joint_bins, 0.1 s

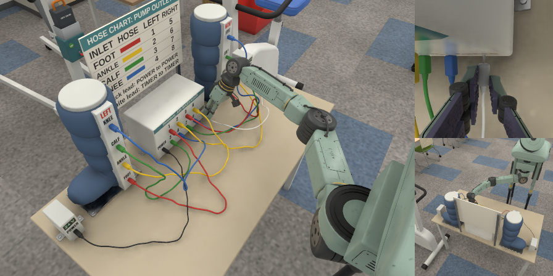R joints 67 83 -81 57 102 -81 -9, 816 -338 56, 29 33 -90, 0 -94 -34, 13. Torso joints 619. Base. Camera 323 381 913, 37 -54 -76, -81 -58 2

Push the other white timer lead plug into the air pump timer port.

128 128 128 128 128 128 128 13 128 128 128 128
